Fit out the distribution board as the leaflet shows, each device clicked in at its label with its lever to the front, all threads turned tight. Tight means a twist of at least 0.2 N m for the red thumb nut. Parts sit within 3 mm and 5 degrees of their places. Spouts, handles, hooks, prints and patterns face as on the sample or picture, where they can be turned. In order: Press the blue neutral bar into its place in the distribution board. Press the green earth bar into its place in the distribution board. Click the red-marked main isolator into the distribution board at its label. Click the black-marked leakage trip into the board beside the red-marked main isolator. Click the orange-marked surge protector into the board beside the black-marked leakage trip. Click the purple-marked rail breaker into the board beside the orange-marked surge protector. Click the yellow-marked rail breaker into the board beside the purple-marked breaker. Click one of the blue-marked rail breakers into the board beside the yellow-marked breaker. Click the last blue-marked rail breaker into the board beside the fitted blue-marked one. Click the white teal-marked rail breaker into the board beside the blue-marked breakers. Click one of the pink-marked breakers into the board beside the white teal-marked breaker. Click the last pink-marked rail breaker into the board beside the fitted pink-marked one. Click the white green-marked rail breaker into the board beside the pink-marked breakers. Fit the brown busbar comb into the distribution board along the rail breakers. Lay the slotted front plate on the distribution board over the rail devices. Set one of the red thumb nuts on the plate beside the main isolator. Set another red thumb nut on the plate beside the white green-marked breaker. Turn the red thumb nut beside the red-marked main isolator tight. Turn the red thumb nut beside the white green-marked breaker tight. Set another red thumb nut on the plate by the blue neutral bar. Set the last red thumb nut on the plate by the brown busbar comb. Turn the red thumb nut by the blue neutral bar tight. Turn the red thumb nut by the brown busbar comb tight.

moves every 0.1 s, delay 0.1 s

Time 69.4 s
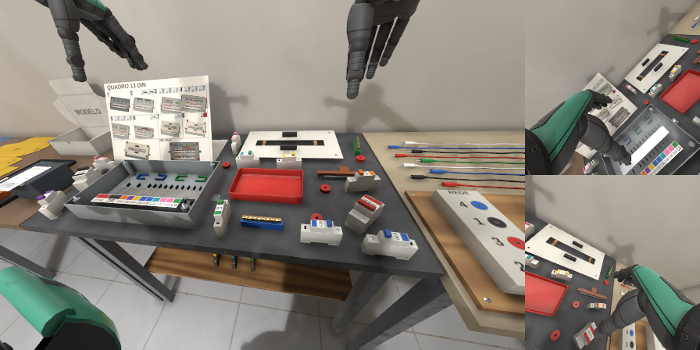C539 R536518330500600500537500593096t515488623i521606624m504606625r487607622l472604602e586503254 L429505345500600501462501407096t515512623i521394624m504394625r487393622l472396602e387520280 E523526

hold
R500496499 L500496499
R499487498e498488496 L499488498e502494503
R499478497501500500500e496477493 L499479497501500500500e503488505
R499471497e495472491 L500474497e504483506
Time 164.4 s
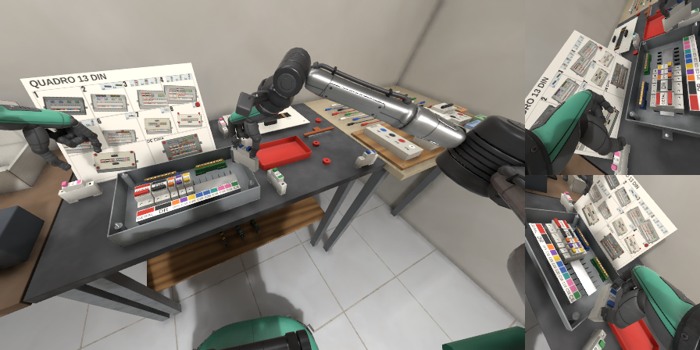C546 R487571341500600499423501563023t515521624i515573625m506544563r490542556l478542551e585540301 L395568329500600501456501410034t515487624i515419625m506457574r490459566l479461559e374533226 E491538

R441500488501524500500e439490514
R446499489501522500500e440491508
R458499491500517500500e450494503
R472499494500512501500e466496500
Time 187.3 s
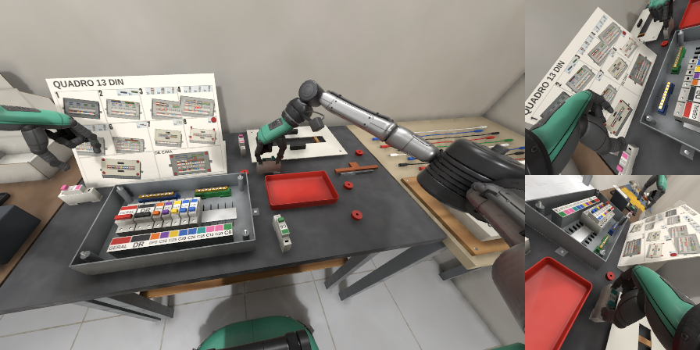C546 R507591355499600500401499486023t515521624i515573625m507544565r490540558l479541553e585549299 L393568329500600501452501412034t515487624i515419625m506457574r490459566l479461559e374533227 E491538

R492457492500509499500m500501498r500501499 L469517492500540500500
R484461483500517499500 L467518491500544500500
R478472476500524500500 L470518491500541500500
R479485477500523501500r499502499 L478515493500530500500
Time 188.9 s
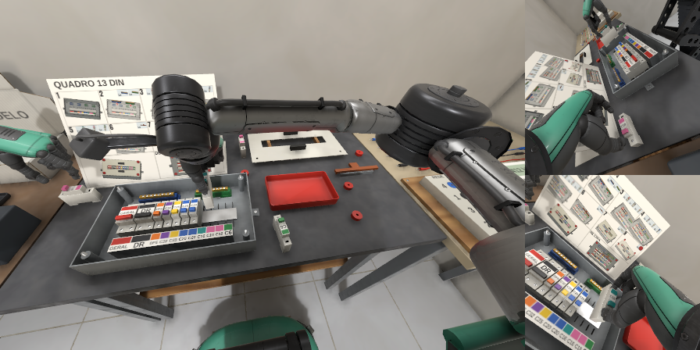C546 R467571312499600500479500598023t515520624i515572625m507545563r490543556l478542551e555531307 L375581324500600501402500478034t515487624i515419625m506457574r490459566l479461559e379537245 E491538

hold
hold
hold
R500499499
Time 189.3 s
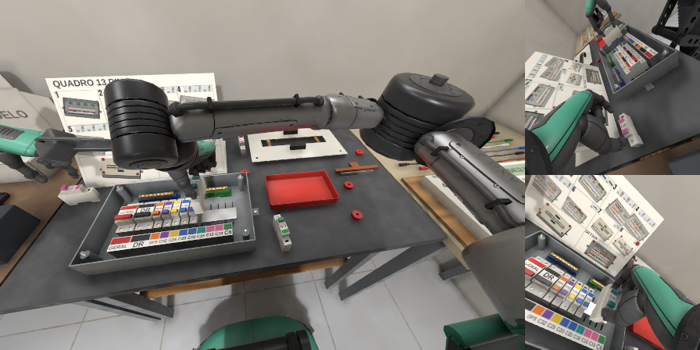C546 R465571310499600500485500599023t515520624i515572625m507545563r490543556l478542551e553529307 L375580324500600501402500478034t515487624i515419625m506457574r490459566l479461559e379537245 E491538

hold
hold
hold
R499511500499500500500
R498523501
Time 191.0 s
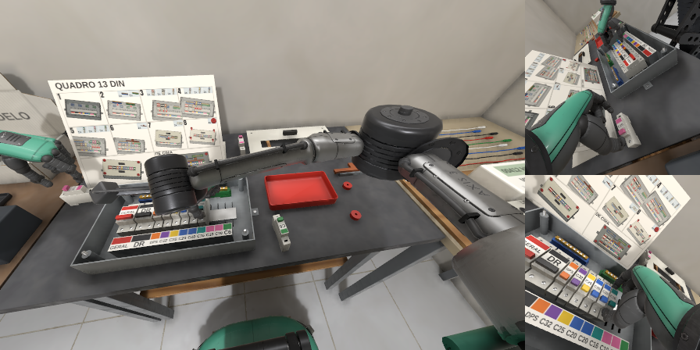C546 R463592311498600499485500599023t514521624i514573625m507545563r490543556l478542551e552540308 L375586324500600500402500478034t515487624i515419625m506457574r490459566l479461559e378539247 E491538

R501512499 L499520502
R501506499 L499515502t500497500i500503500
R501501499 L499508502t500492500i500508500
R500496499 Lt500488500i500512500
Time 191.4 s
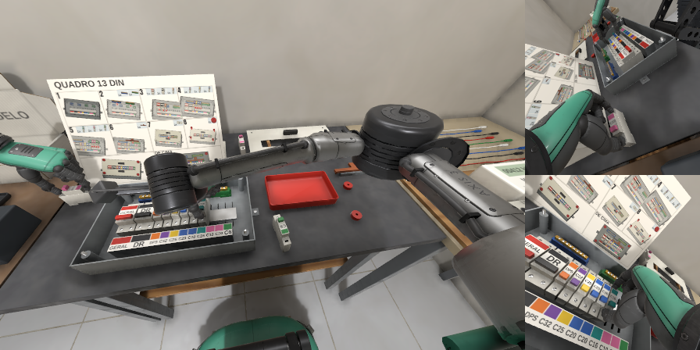C546 R464591310499600499485501599023t514521624i514573625m507545563r490543556l478542551e552539307 L375592324500600500402500478032t515486624i515420625m506457574r490459566l479461559e379540246 E491538

R500495499 Lt500489500i500512500
Lt500498499i501503499
Lt500492498i501511498m500500497r500500498l500500498
Lt501483496i503518495r500500497
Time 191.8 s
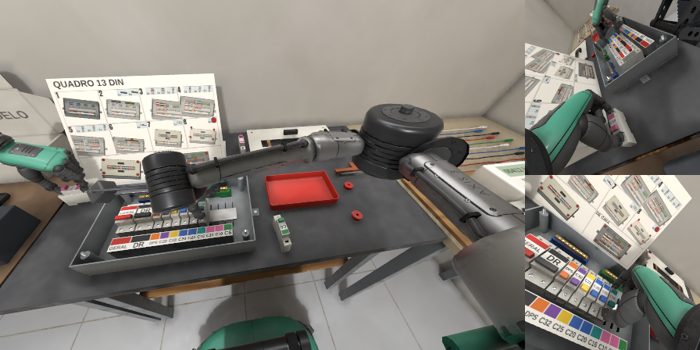C546 R464591310500600499485501599023t515521624i514573625m507545563r490543556l478542551e552539307 L375592324500600500402500479025t515481625i515426626m506457574r490459566l479461559e379540246 E491538

Lt501481495i502519495m500500497l501500497
Lt502478495i503522495m500500497r500500497
Rt501516496i502483496 L501498499t502478495i502521495m500500497r500500497l501499498
Rt501506499i501494499 L501489499m500500497l500500498e499493498
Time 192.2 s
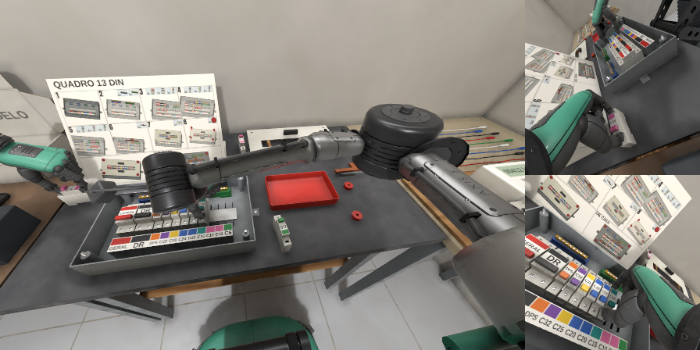C546 R464591310500600499485501599023t515521624i514573625m507545563r490543556l478542551e552539307 L375592324500600500402500478023t515480624i516428625m506456570r490460562l479460556e379540245 E491538

Rt500499500i500501500 L502478499500499501500m500500497r500500497l500500498
Rt500499500i500501500 L509463498500496500500
R500496500t500499500i500502500 L519453497500492500500m500500497r500499497l500499498
R501490501t500498500i500502500 L534457495500485500500
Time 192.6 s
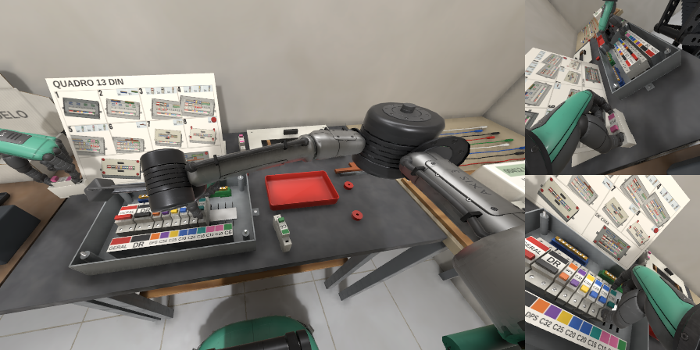C546 R464589310499600499485501599026t514519625i514575625m507545563r490543556l478542551e552539307 L378580323499600500403499474023t515480624i515428625m506456567r490460559l479460554e378537244 E491538

R503482505t500498500i500503500e504488501 L547468494500478500500m500500497r500499498l500499498
R507480516t500494500i500505500m500499504r500499504l500499502 L556482493500474500500
R512482530500499500500m500499506l501497503 L560492492500473499500
R516490544i501503500r500498507l501498505 L562498492500472499500m500499499r500499499l500499499
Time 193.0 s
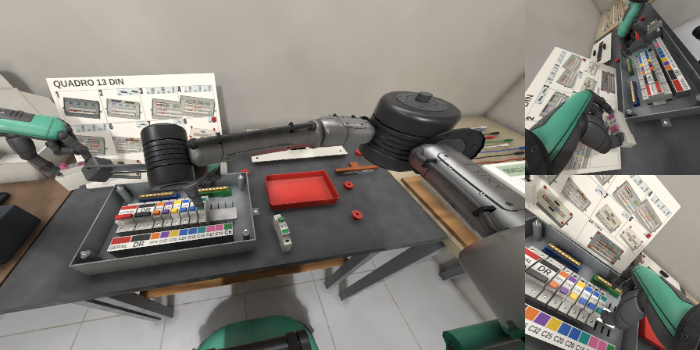C546 R466582315500600499485501599032t514515625i514579625m507544565r490542558l478541552e554535307 L398569321498600500417499445023t515480624i515428625m506456564r490459557l478459552e374534231 E491538

R519497552500499500500t501499500m500500506r500500504l500499503 L563500492500471499500
R520500555m500500506r500501503l500500502e522499498 L563500492500472499500
R520500556501499500500r500500502l500500502e518498498 L562499492500472499500
R520500556501499500500r500500502l501499502e514499498 L562499492501472499500e503495521
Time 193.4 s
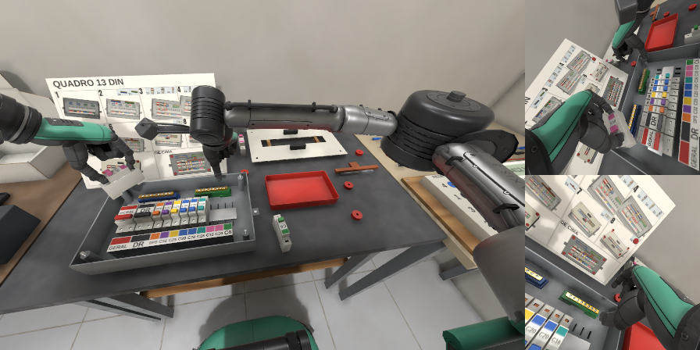C546 R474581337500600498483501599035t515513625i515581625m507544572r490542563l478539556e563534307 L425569318499600500446499416023t515480624i515428625m506455563r490458556l478458551e373533224 E491538

R519501555500499500500l501500502e508502499 L562500492500471499500e506494535
R516500557r500499501l501500502e502502499 L561499493500471500500
R512501557501499501500r500499501e492502501 L560499493500472500500
R507500556e484501502 L557499494500474499500
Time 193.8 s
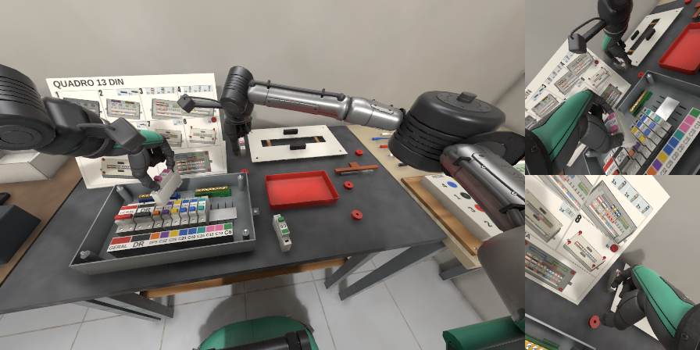C546 R481581365499600498481502598035t515513625i515581625m507544574r490541565l479539559e565535307 L454569314499600500490500401023t515480624i515428625m506455563r490458556l478458551e379530246 E491538

R504500551501499500500r500499501e478501502 L550500494500476499500
R501500539501499500500 L535504495500483500500
R500499525m500500501 L519506497500491500500
R499500511 L508505498500496499500
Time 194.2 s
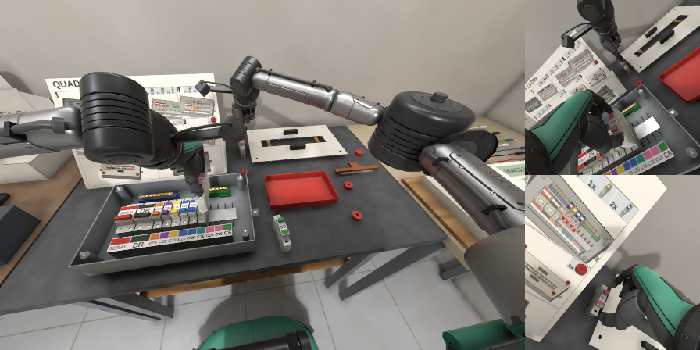C546 R483581381499600498480502598035t515513625i515581625m507544574r490540566l479539560e558535307 L469570312500600500514500401023t515480624i515428625m506455563r490458556l478458551e389528263 E491538

R498499503
L500500499500500500500
hold
hold
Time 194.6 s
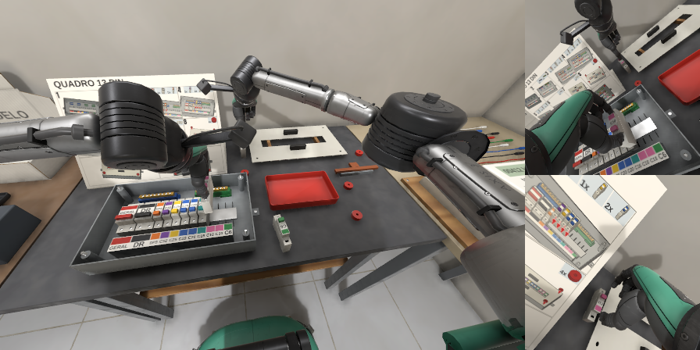C546 R483581383499600499480501598035t515513625i515581625m507544575r490540566l479539560e556535307 L471571312500600501516501401023t515480624i515428625m506455563r490458556l478458551e392528266 E491538

R500500499 L500499500
hold
hold
L500510500
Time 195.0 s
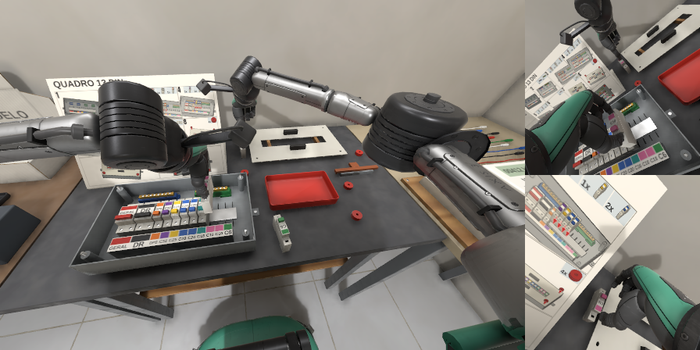C546 R482581383499600499480501598035t515513625i515581625m507544575r490540566l479539560e556535307 L471571312500600501516501401023t515480624i515428625m506455563r490458556l478458551e392528266 E491538

L500522501501500499500
L500531501
L500534500
L499529499
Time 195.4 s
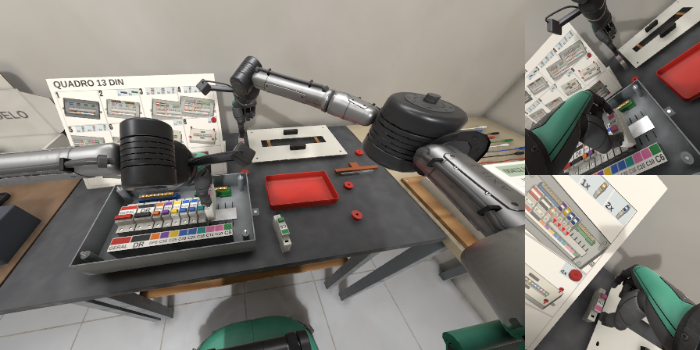C546 R482581383499600499480501598035t515513625i515581625m507544575r490540566l479539560e556535307 L471581313501600501516501401023t515480624i515428625m506455563r490458556l478458551e391532265 E491538

L498521499
L498514499
L499511499
L500509499
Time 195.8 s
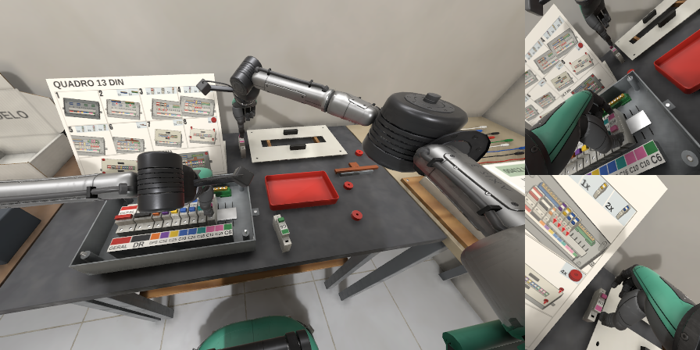C546 R482581383499600499480501598035t515513625i515581625m507544575r490540566l479539560e556535307 L470590313501600502516501401023t515480624i515428625m506455563r490458556l478458551e391538265 E491538

R500501500 L500509499
R499507500500499500500 L500513499
R499514500500498500500 L499516500
R499520500 L499516500e501503501
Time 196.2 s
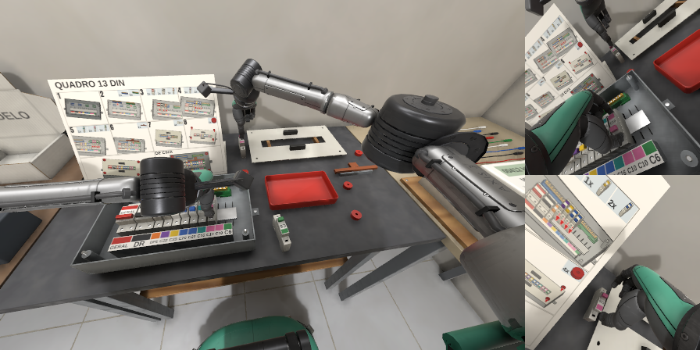C546 R482583383499600500479500598035t515513625i515581625m507544575r490540566l479539560e556536308 L470591313502600503516502401023t515480624i514428625m506455563r490458556l478458551e390539265 E491538

R499522501
R499519502 L499511500
R500515502t500503500i500497500 L499505500
R500508502500499500500t500508500i500492500 L500500499
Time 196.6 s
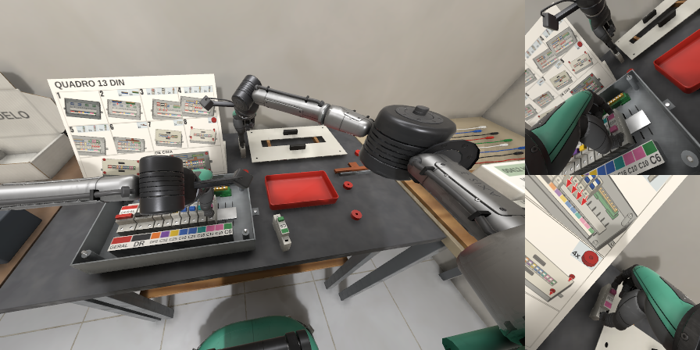C546 R482591383499600499479501598035t515513625i515581625m507544575r490540566l479539560e556540308 L470591313502600502516502401023t515480624i515428625m506455563r490458556l478458551e390538265 E491538

Rt500512500i500488500 L500495499
R500499500500500500500t500511500i500489500
Rt500504499i500496499m500500499 L500495500
R500500499t501512497i502489497m500500497r500500498l500500498
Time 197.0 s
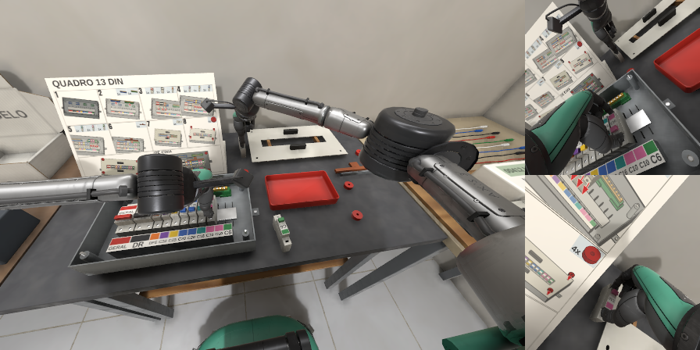C546 R482592383499600499478501598024t515520625i515574626m507544574r490540566l479539560e556540307 L470590312501600501516501401023t515480624i515428625m506455563r490458556l478458551e391537264 E491538

Rt502519495i503481495r500500497
Rt502520495m500500497l501500497
Rt501522495i502479495m500500497r500500497l501501497
R500497499m500500497r500500497 Lt501484496i502516496r500499499
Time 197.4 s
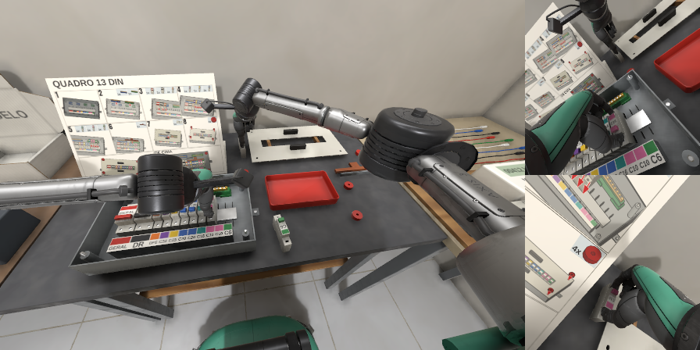C546 R482592383499600499478501598023t515521624i516573625m507544571r490540563l479539557e556540307 L470590312501600501516501401023t515480624i515428625m506455563r490458556l478458551e391537264 E491538

R500488499m500500497l500500498 Lt500494499i500505499r500499500
R501476497500497500500t502521495m500500497r500500497l500500498 Lt500501500i500499500r500501500
R506462491500489500500e518483500 Lt500501500i500498500r500501500
R511454483500480500500m500500497r500501497l500501498e531481498 L500496499t500501500i500498500
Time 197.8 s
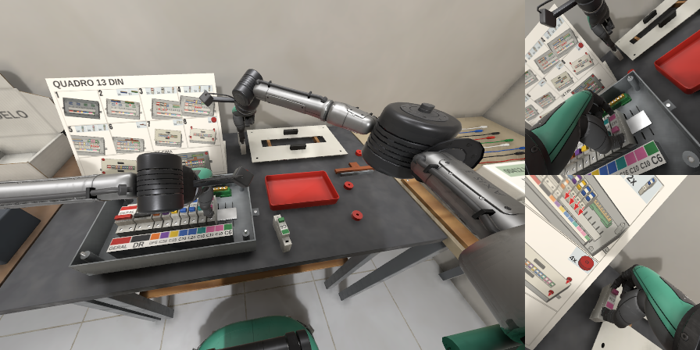C546 R483583381500600499471501596023t515521624i515573625m507544567r490540559l479539554e560537307 L470589313501600502516502401027t515483625i515427625m506455563r490458556l478458551e391537264 E491538

R517461473500466500500e544490494 L499488499t500501500i500498500
R522475463499454500500m500500497r500501498l500501498e548502491 L494480500499499500500t500505500i500495500m500500502r500500502l500501501
R523489459499448500500e543510489 L479476503499496500500t500504500m500501506r500501504l500500503
R520496458500446501500e531513490 L462477506500493501500t500502500l501502505
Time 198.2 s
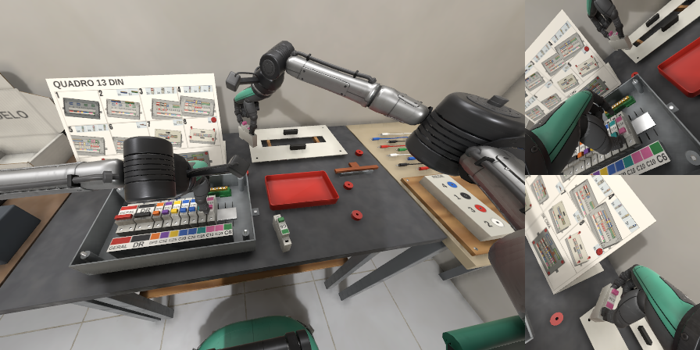C546 R491571367500600500422501562023t515521624i515573625m507544564r490541557l478541552e578535304 L466581313501600501519501402032t515486625i515422625m506456565r490459558l478459552e388534261 E491538

R512499457499446501500m500501499r500501499l500501499 L448483507500491500500m500500506r500501506l500501503
R504499456499446501500 L440489508500489500500m500500506l501502505
R495500456499445500500 L437493508499489500500r500500504
R489500457499445500500r499502499 L437493509499489501500m500500503
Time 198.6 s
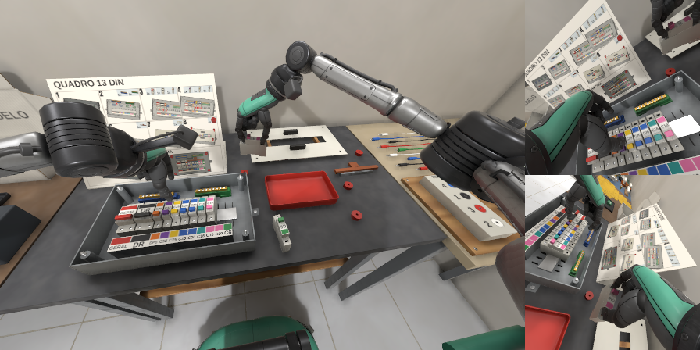C546 R495571351500600500400500498023t515521624i515573625m507545563r490542556l478542551e582540302 L445576316501600501531501405032t515486624i515421625m506456572r490460563l478461557e380532249 E491538

R482500457499445500500e466501510 L437493509500488501500r500500502l500500502e488497464
R477500456499446500500e458497510 L438493509500488501500m500500501l500500501e491497468
R475500456499446500500e453497508 L438492508500488501500e494499473
R475499456499446500500e450496505 L437493508500488501500
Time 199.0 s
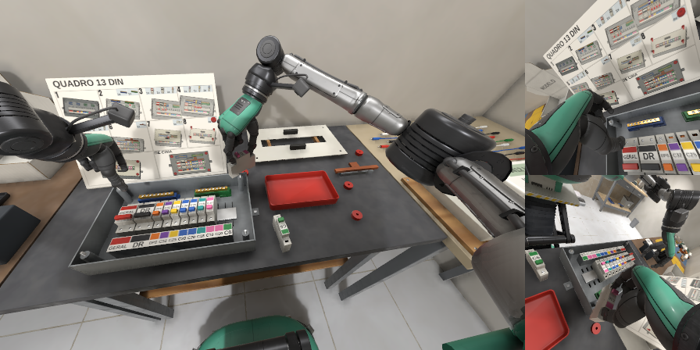C546 R487571333499600500432500427023t515521624i515573625m507545563r490543556l478542551e569541306 L418573320500600501547501412032t515486624i515421625m506456574r490460566l479461560e375532233 E491538

R476500457499447499500e451487503 L438494508500489500500
R477499461499451499500e456472500 L438492509500489500500
R483499470500463500500e466470499 L440492509500489501500
R489499480500475500500e480477496 L445492508500489501500
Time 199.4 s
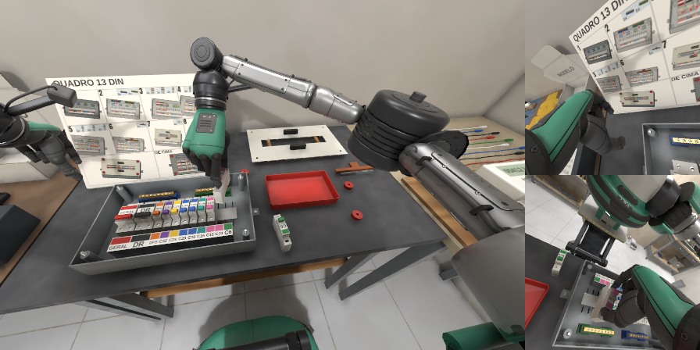C546 R477571316500600500499500400023t515521624i515573625m507545563r490543556l478542551e550535307 L391570323501600500561500421032t515486624i515421625m506456574r490460566l479461560e374532225 E491538

R496500489499487500500e488488498 L458494506500492501500
L472496504501495501500
L487498502501497501500
hold
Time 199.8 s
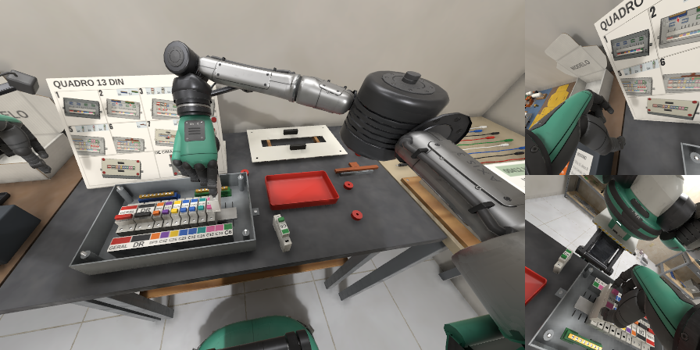C546 R475571312500600499515499401023t515521624i515573625m507545563r490543556l478542551e544529306 L374568326500600501569500428032t515486625i515421625m506456574r490460566l479461560e373532224 E491538

R500499500 L501500500
hold
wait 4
L501499501
hold
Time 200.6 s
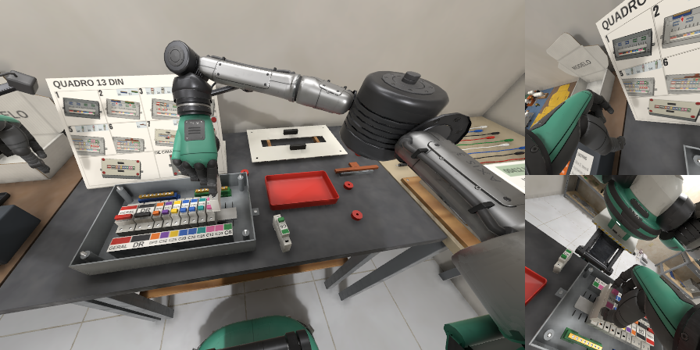C546 R475571312500600499515499401023t515521624i515573625m507545563r490543556l478542551e544529306 L374568326500600501570501428032t515486624i515421625m506456574r490460566l479461560e373532225 E491538

L500500500
hold
hold
R501509499
R502521499500500499500
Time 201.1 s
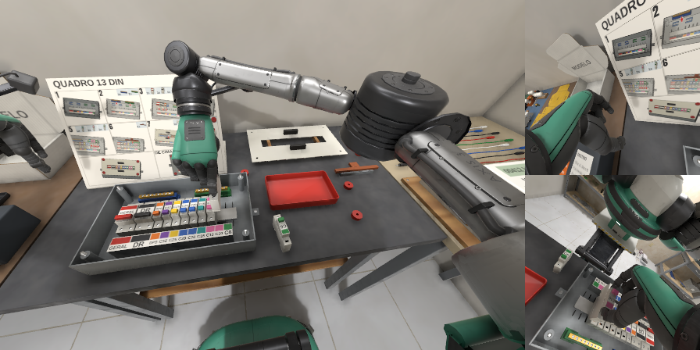C546 R475571312500600499515499401023t515521624i515573625m507545563r490543556l478542551e544529306 L374568326500600501570501428032t515486624i515421625m506456574r490460566l479461560e374532225 E491538

R502531500
R501534500
R499530500e498511500
R498521499
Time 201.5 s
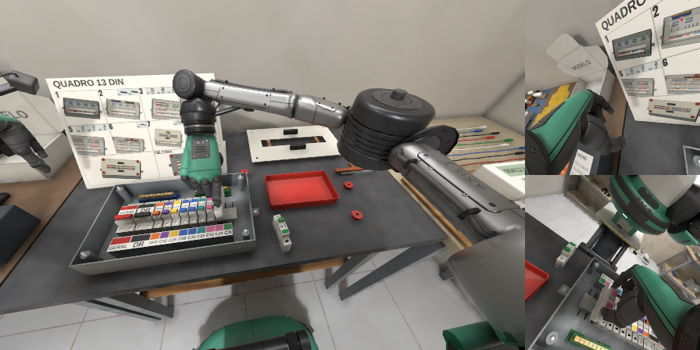C546 R476585312501600499515498401023t515521624i515573625m507545563r490543556l478542551e544536306 L374568326500600501570501428032t515486625i515421625m506456574r490460566l479461560e373532225 E491538

R498514499
R499511499
R500510500
R501509500
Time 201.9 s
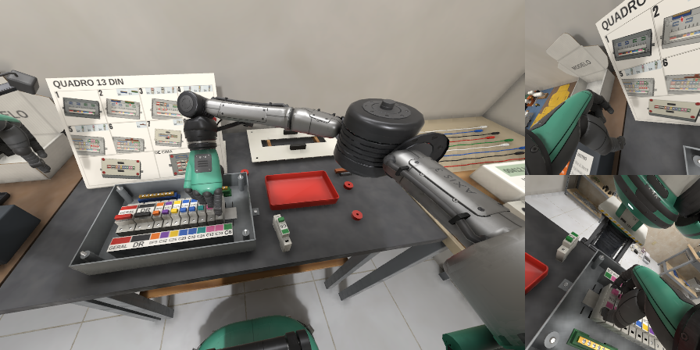C546 R475591312501600499515499401023t515521624i515573625m507545563r490543556l478542551e543538306 L374568326500600501570501428032t515486625i515421625m506456574r490460566l479461560e374532225 E491538

R501513500
R500516500
R500516501
hold
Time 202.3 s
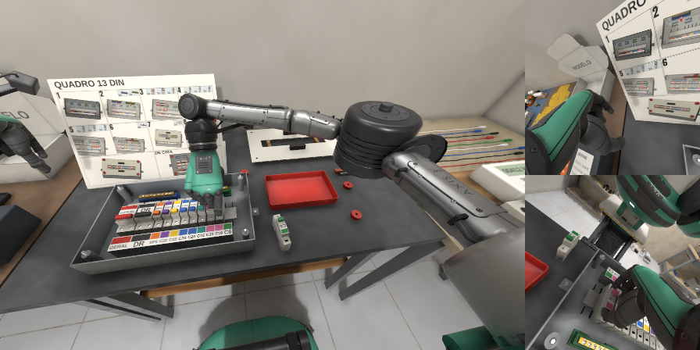C546 R475591312500600500515500401024t515520624i515572625m507545563r490543556l478542551e543538307 L374568326499600501570501428032t515486625i515421625m506456574r490460566l479461560e373532226 E491538

R501511501
R500506501
R500501501
R501497501
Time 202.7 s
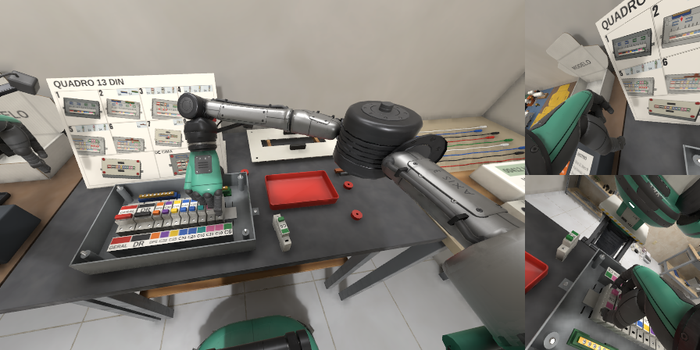C546 R475591312501600499515499401023t515521624i515573625m507545563r490543556l478542551e543538306 L374568326500600501570501428032t515486625i515421625m506456574r490460566l479461560e373532225 E491538

R501496500500500500500
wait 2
Rt501516497i502483497
Rt501505499i501494499
Rt500499500i500501500
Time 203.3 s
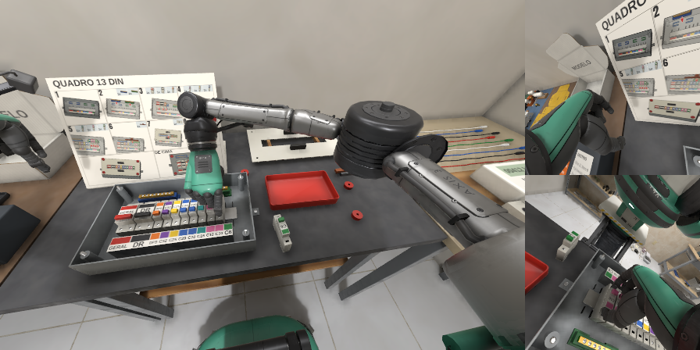C546 R475590312501600499515499401024t515521624i515573625m507545563r490543556l478542551e544538306 L374568326500600501570501428032t515486625i515421625m506456574r490460566l479461560e374532225 E491538

R500497500t500499500i500501500
Rt500498500i500502500
Rt500498500i500502500
Rt500495500i500504500m500499502r500499501l500499501
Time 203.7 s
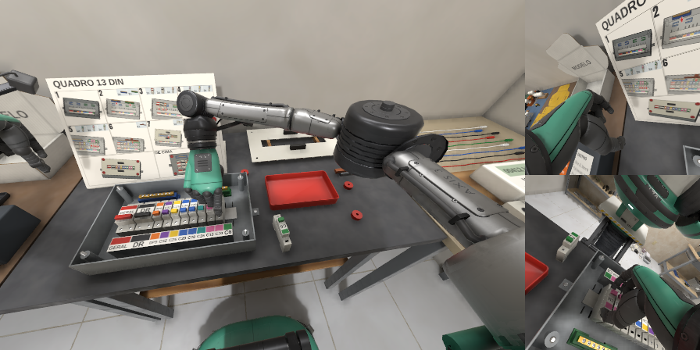C546 R475590312501600499515499401027t515518624i515576626m507545563r490543556l478542551e544538306 L374568326500600501570501428032t515486625i515421625m506456574r490460566l479461560e373532225 E491538

Rm500499505r500499502
Rt500497500i500502500m500498507r500498506l501498505
Rm500499507r500499504l501499504
Rm500500506r500498507l501498504
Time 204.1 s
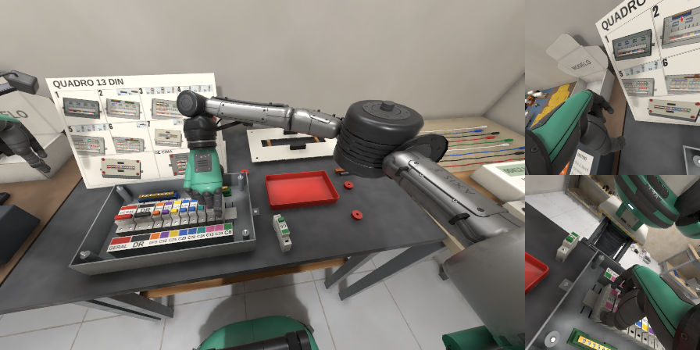C546 R475590312501600499515499401032t515514624i515579626m507543569r490541559l478540554e544538306 L374568326500600501570501428032t515486625i515421625m506456574r490460566l479461560e373532225 E491538

Rr500499505l501499503
R501498500m500500503
R502489499r500500502e502492501
R506480498500499500500t500499500i500502500l500500502e507488501
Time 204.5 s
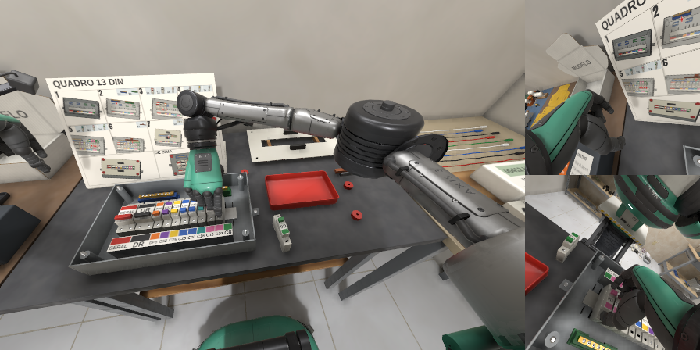C546 R475589312501600499515499401032t515514624i515579626m507543574r490540565l479539558e544538306 L374568326500600501570501428032t515486624i515421625m506456574r490460566l479461560e374532225 E491538

R520479492500498500500e522489503
R535483487500497500500e539492503
R549491483499496500500e551497501
R556496481499495500500e558500496
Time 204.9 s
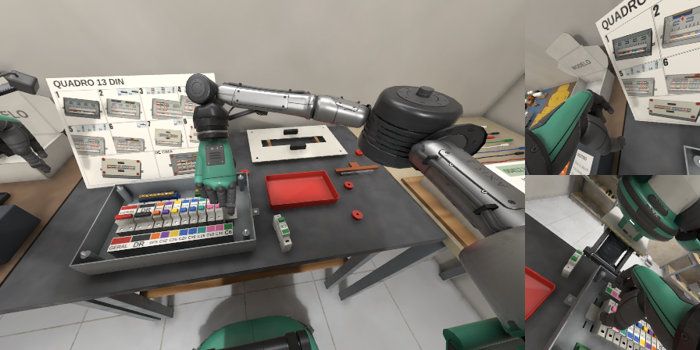C546 R489581307500600500520500402034t515513624i515581626m507543574r490540566l478539559e559533307 L374568326500600501570501428032t515486624i515421625m506456574r490460566l479461560e374532225 E491538

R557499479499494500500e557501492
R553500480499495500500e553500488
R541501485499496500500
R527500490
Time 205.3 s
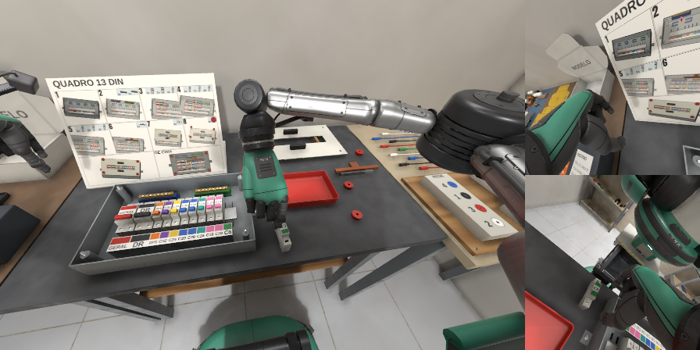C546 R509581300499600500526500403034t515513624i515581626m507543574r490540566l478539559e576533304 L374568326500600501570501428032t515486625i515421625m506456574r490460566l479461560e373532225 E491538

R514501495500499499500
R505500498500499499500
hold
hold
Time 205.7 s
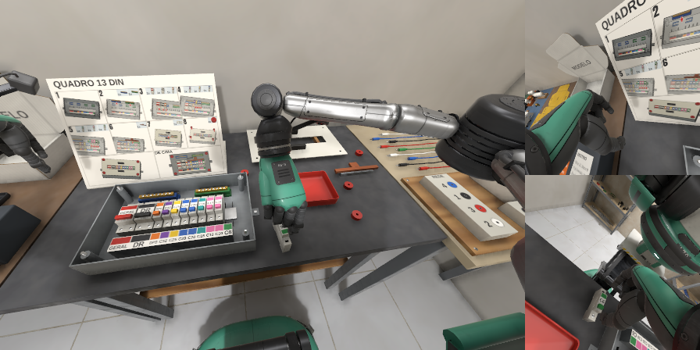C546 R514581298500600500528500404034t515513624i515581626m507543574r490540566l478539559e584533302 L374568326500600501570501428032t515486625i515421625m506456574r490460566l479461560e373532225 E491538

R500500500
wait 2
R500507500
R500514500
R500518500
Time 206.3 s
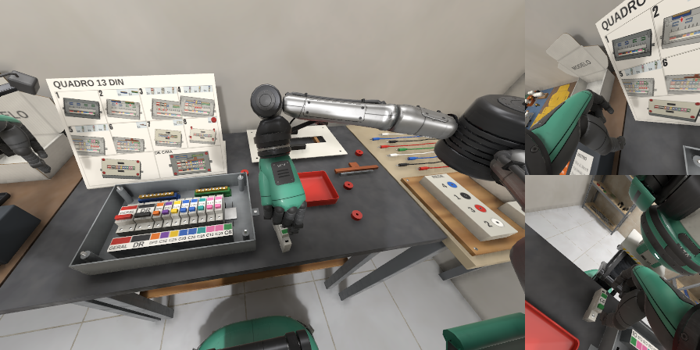C546 R514582298500600500528500404034t515513624i515581626m507543574r490540566l478539559e583534302 L374568326500600501570501428032t515486625i515421625m506456574r490460566l479461560e373532225 E491538

R500519500
R500517500
R500514500t500503500i500497500
R500508500t500509500i500492500
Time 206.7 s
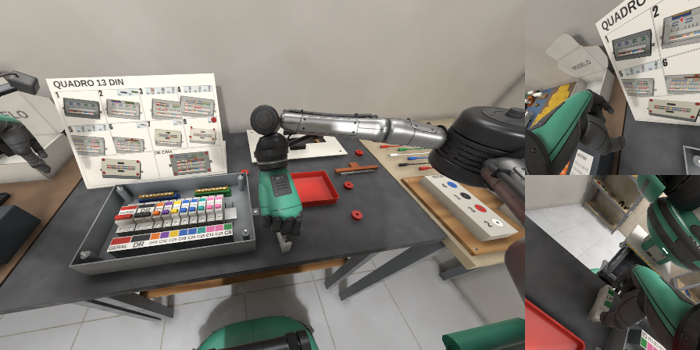C546 R514590298500600500528500404034t515513624i515581626m507543574r490540566l478539559e583538302 L374568326500600501570501428032t515486624i515421625m506456574r490460566l479461560e373532225 E491538

Rt500512500i500488500
Rt500504500i500494500
Rt501504499i501494499m500500499
Rt501512497i502486497m500500497r500500497l501501498
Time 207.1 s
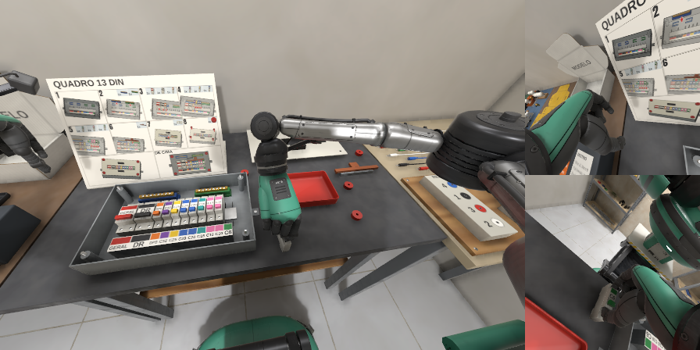C546 R514592298500600500528500404024t514520625i514575626m507543574r490540566l478539559e583539302 L374568326500600501570501428032t515486625i515421625m506456574r490460566l479461560e373532225 E491538

Rt502521495i503480495
Rm500500497r500500497l501501497
Rt502523494i503479494m500500497r500500497l501500497
Rm500500497
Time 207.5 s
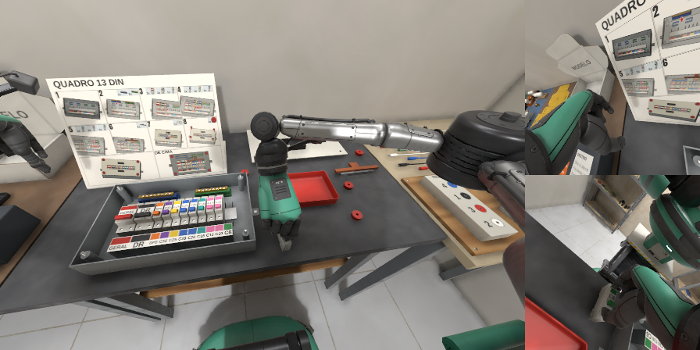C546 R514592298500600500528500404023t515521624i516573625m507543571r490540563l479540557e583539302 L374568326500600501570501428032t515486625i515421625m506456574r490460566l479461560e373532225 E491538

Rt502522495m500500497r500500497l500500498
Rm500500497r500500497l500500498
hold
R500498500m500500497r500501497l500501498
